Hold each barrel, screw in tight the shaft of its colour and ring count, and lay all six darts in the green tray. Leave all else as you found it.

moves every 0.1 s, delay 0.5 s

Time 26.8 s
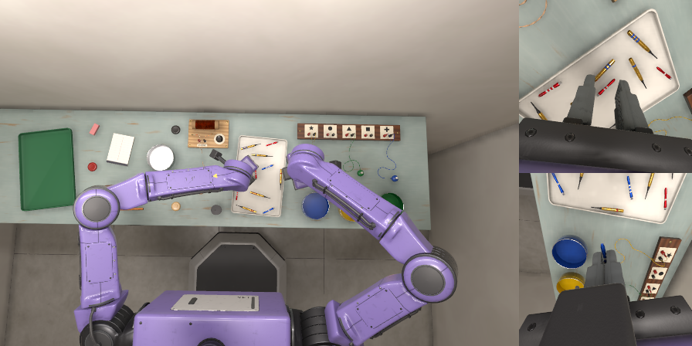C583 R529750279500600500474500596005e586670222 L492776287508597522572479566028e412695253

L499500500
hold
L500500500500500500487
L501503500
L501506499
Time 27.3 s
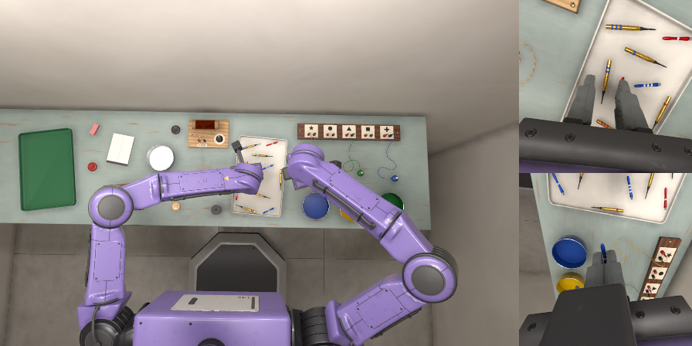C583 R530750279500600500474500596005e586670222 L493780288497597526599500514028e418698254

L501513499
L502519499
L502522499500499500500e504515501
L501520500
L500515500
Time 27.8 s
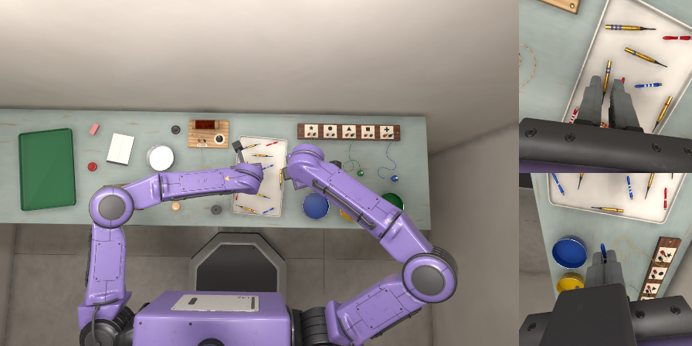C583 R529750279500600500474500596005e586670222 L493780288496597526599500513015e418698254

L500509500
hold
L500501500
hold
hold
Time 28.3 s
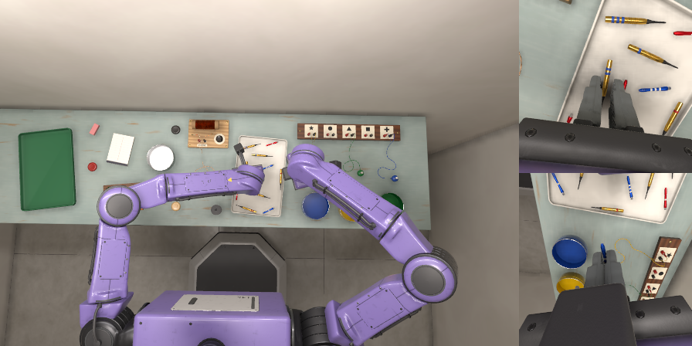C583 R530750279500600500474500596005e586670222 L493788287496597526599500514015e420703254

L500500500500500499485
hold
hold
hold
L500497500
L499490500500499500500
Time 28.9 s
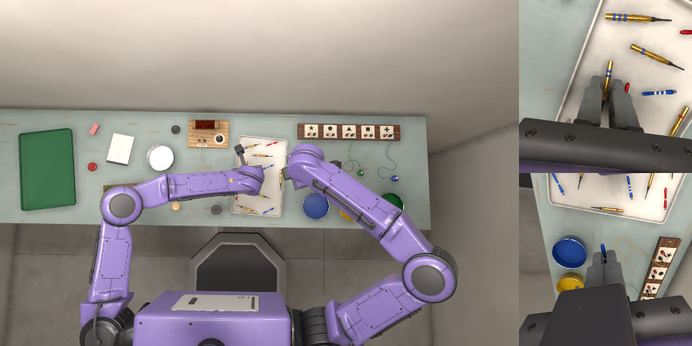C583 R530750279500600500474500596005e586670222 L493791287496597526599500514015e420705255

L498482500500495497500
L496478500501484492500
L495479500501472485500e480487499
L494483500501463480500e474489498
L494487500500458476500e471491497
L493490500498455475500e471492496
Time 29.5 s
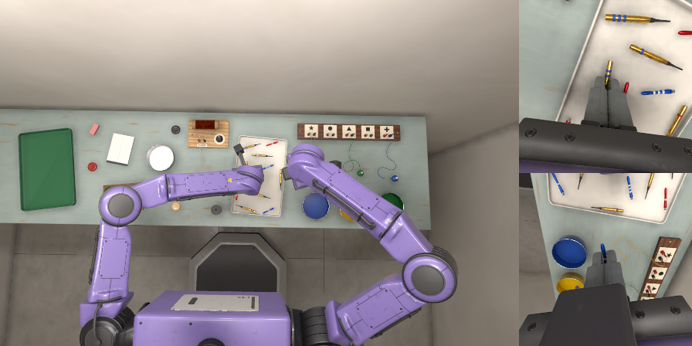C583 R530750279500600500474500596005e586670222 L493789287497597526599499515005e420704254

L492491500496455474500e472497496
L492491500494455474500e470499495
L492490501493456473500e471500494
L491491500491457473500e468501492
L490491500489457472500e467506491
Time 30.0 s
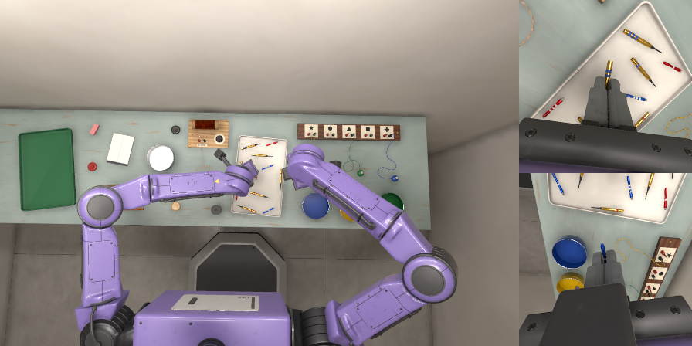C583 R529750279500600500474500596005e586670222 L491780287509595529579476556005e410697254

L489491499487458472500e468508490
R500500500499497499500 L489492499485459472500e468512489
R500500499498488498500 L489493499483460471500e467515487
R498500499497476496500 L490492500482461471500e469516486
R494501499495463494500 L489493500480462471500e469517484
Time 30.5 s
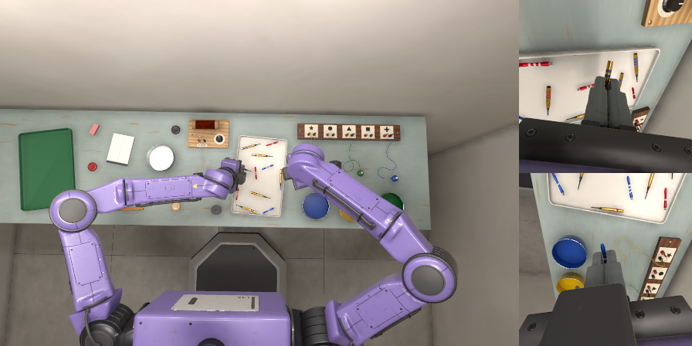C583 R530750279500600500474500596005e586670222 L487776288527590534507463593005e396696251

R490502498492455492500 L490492499478463471500e473516484
R485502498490451492500 L490493499476464471500e473518483
R480502497489450494500 L491494498475465470500
R476502497487450495500 L491494498474466470500
R473503497485450496500 L492494498473467470500
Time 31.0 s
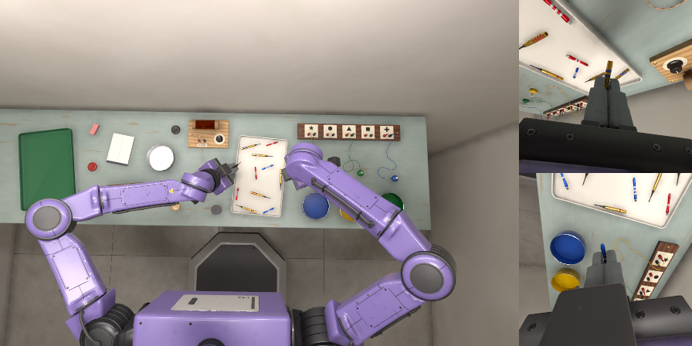C583 R529750279503600498460503592005e585670224 L482772287544582537436500577005e381702245

R471504498484450496500e468513527 L493494498471469471500
R469504498482451497500e466516526 L494494498469471470500
R468505498480452498500e463518525 L495495498468472470500
R467505498479453499500e461519522 L496495498467473470500
R467505499477453500500e460521520 L498495497466475471500
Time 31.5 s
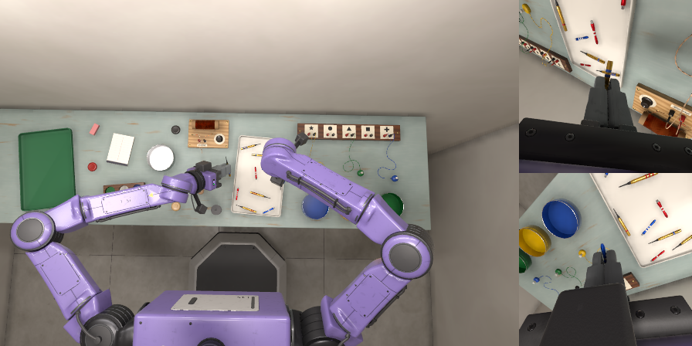C583 R522751278519598490409521535005e575673234 L478769287560571538420557519005e369710237

R468506500477456500500 L500495496468479473500
R467507501479462500500 L502496495475484479500
R467509502484471501500 L504497496484490486500
R471509503491483501500 L503498497492495493500
R478508504
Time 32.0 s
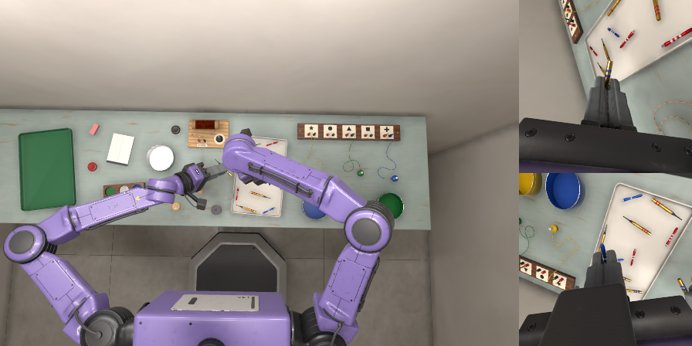C583 R507753277535592483416523451005e558680245 L475766286573557538463579452005e361717228

hold
R496502501500500500500
hold
hold
R497501501501501500500
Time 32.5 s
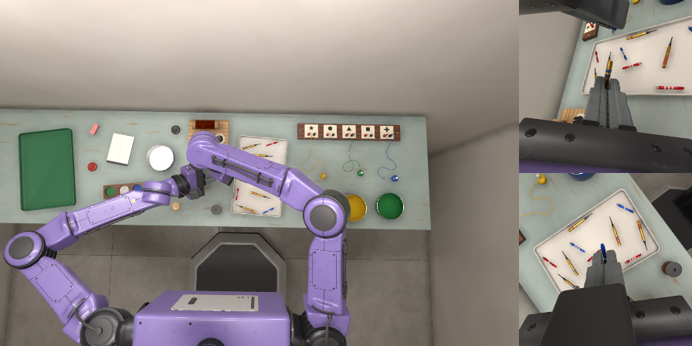C583 R492756277546586478456501410005e539689251 L476764284580547537501561421005e359721225

R494503502501502500500
R494503502
R496502501
R498501501
R498501501
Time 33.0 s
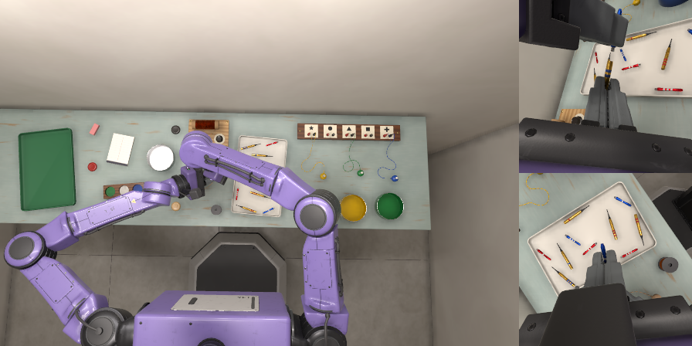C583 R489757278546586478457500410005e535690251 L476764284580547537501561421005e359721224

R498501501
R498501501499501501500
R498501501494504504500
R499501500488508506500
R500501500484511508500
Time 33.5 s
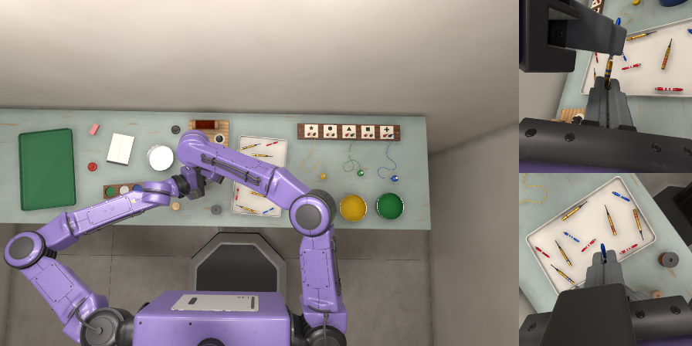C583 R486758279546586478456501410005e533691251 L476764284580547537501561421005e359721224

R500501500483512509500
R499500500483512509500
R499500499483511509500
R499500499483511509500
R500501499484511508500 L501499499
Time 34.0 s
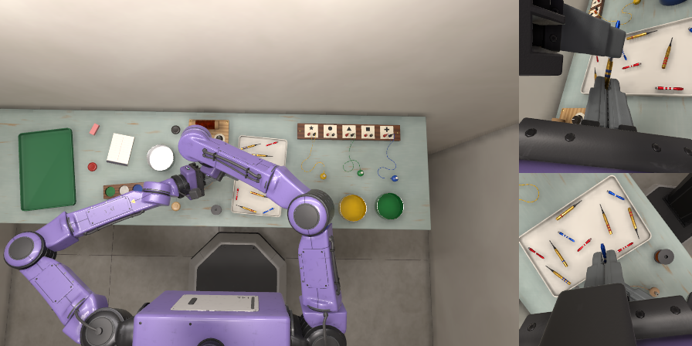C583 R486759279543586472453495412005e532693252 L475764284580547537501561421005e359722224

R501500499489508505500
R503499499
hold
R502499499
hold
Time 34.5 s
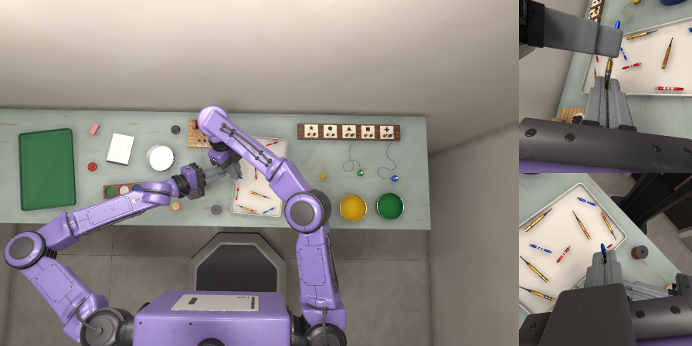C583 R486759279522577440440462430005e531699253 L475764284580547537501561421005e359722224

hold
R501500500500500500510
hold
hold
hold
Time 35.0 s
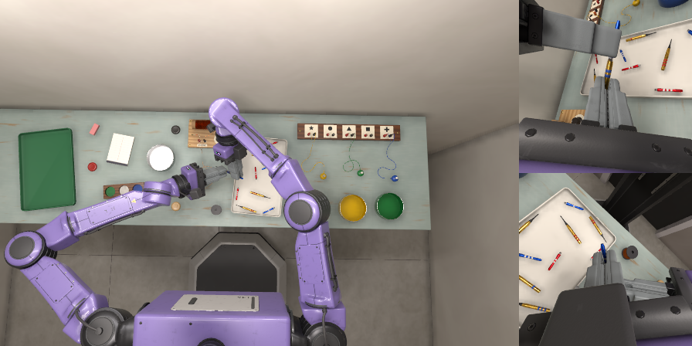C583 R486758278514572431437453438005e531701253 L476764284580547537501561421005e359722225

R499500500501500501500
R499500500505504505500
R499501500511508511500e545500502
R499502501519515519500
R498503502526520525500
R498502502530523529500
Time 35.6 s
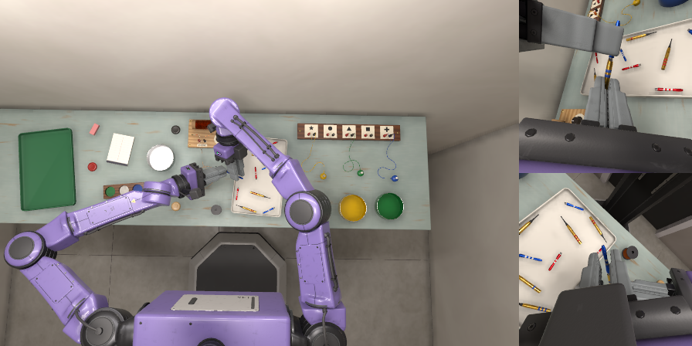C583 R486758278513572431437453438015e531701253 L476764284580547537501561421005e359721225

R498502500531523531500
R498502499531523531500
R499501500530523531500
R499500501529523530500
R498498502528522528500
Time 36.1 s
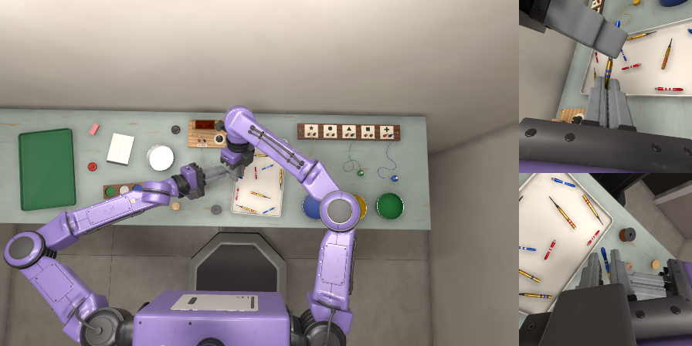C583 R485759279487585448437453439015e555701252 L476764284580547537501561421005e359721224

R498497502524518524500e530521462
R497496501520513519500
R498498501521501508500
R499500500527489496500
R500500500532481487500
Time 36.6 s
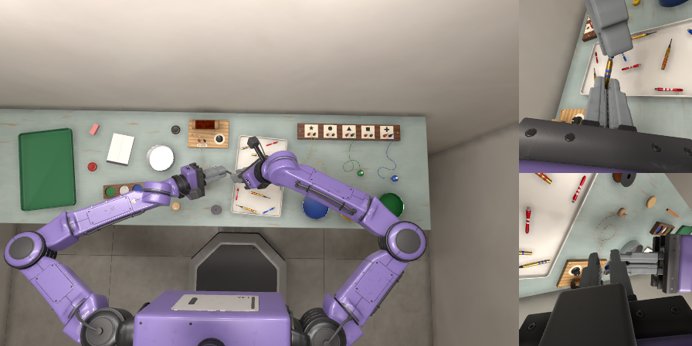C583 R485760279436577506437452439015e591709232 L476764284580547537501561421005e359721224

R500500500533478484500
R500500499523484488500
R500500500511492494500
hold
hold
